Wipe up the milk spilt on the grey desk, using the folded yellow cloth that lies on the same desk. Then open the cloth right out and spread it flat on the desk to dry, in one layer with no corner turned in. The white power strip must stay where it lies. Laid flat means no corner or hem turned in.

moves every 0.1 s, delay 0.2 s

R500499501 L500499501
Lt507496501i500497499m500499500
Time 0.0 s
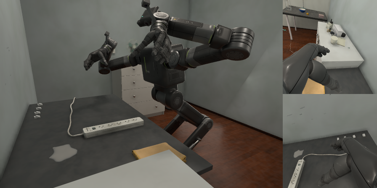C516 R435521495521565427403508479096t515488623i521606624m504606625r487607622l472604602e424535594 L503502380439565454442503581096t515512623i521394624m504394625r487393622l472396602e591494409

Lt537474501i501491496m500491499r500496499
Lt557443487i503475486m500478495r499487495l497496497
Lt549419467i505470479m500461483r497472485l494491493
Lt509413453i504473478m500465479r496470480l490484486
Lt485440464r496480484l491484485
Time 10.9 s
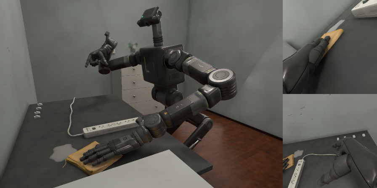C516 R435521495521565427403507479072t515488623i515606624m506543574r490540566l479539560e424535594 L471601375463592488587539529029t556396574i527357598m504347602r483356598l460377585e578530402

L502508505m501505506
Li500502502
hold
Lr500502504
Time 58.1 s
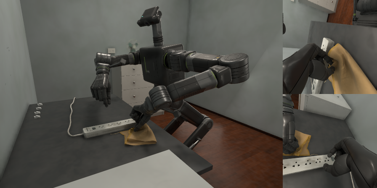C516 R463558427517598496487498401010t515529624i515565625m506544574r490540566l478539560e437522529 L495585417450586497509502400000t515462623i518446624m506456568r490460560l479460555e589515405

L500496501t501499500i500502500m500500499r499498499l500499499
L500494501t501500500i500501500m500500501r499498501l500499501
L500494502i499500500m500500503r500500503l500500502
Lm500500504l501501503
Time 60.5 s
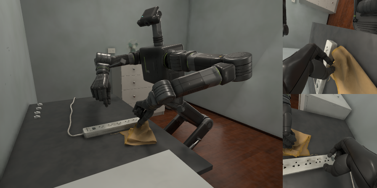C516 R463558427517598496487498401010t515529624i515565625m506544574r490540566l478539560e436522529 L500577415450587497509502400000t515461624i517447625m507455563r490458556l478458551e595513408

L507490498
hold
hold
L500498501
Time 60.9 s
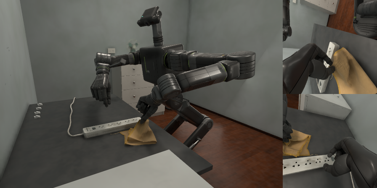C516 R463558427517598496487498401010t515529624i515565625m506544574r490540566l478539560e436522529 L503573414450586497509502400000t515461624i517447625m507455562r489457556l478458551e597512409

hold
hold
R505502498500499500500e503496496 L501499501
R511506495500497500500e505492493 L502500500
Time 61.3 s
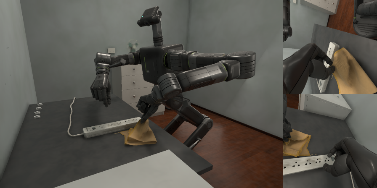C516 R463558427517598496487498401010t515529624i515565625m506544574r490540566l478539560e436522529 L503573414450587497509502400000t515461624i517447625m507455562r489457556l478458551e597512409

R518512490500495501500e510489487 L504500499
R522516486500493501500e514493483 L505500498
R525518484500492501500 L505500497
R526519484499492501500 L505500497
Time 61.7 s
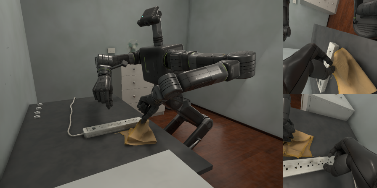C516 R468562424517599497492498400010t515529624i515565625m506544574r490540566l478539560e440519525 L503573414450586497509502400000t515461624i517447625m507455562r489457556l478458551e598512410

R524520485499493501500 L505499498
R523521487499493501500 L505500498
R518520491500495500500 L505500498
R514519494 L505500498
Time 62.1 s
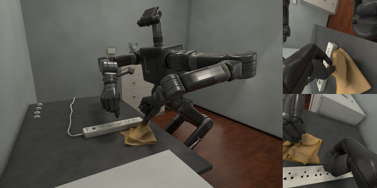C516 R478571416516599498504498400010t515529624i515565625m506544574r490540566l478539560e447523517 L506573412450586497509502400000t515461624i517447625m507455562r489457556l478458551e599512411

R510518496 L504500498
R508518498 L504500498
R506515499 L504500498
R505512500 L504499499
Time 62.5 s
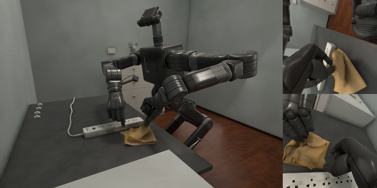C516 R483579414516599499506498400010t515529624i515565625m506544574r490540566l478539560e452528514 L507574410450586497509502400000t515461624i517447625m507455562r489457556l478458551e600512411

R503506500
R501501500
L500499501
hold
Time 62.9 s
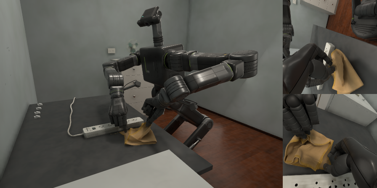C516 R484582413516599499506498400010t515529624i515565625m506544574r490540566l478539560e453530514 L508574410450587497509502400000t515461624i517447625m507455562r489457556l478458551e600511411

hold
R500499502
R500501502
R500503501
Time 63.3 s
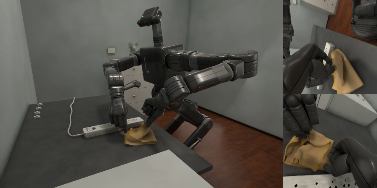C516 R484582413516599499506498400010t515529624i515565625m506544574r490540566l478539560e453530514 L508574410450587497509502400000t515461624i517447625m507455562r489457556l478458551e600511411

R500504501
R501504501
R500504502
R500504501
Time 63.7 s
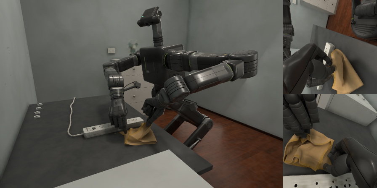C516 R484584413516599499506498400010t515529624i515565625m506544574r490540566l478539560e453531514 L508574410450587497509502400000t515461624i517447625m507455562r489457556l478458551e600511411

R500504501
R500504501
R500505502500500501500
R500499501500500500500t499500500
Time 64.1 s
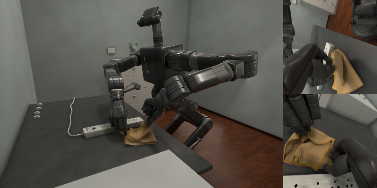C516 R484585413516599499506498400010t515529624i515565625m506544574r490540566l478539560e454531514 L508574410450586497509502400000t515461624i517447625m507455562r489457556l478458551e600511411

hold
hold
hold
R500499502i499501500
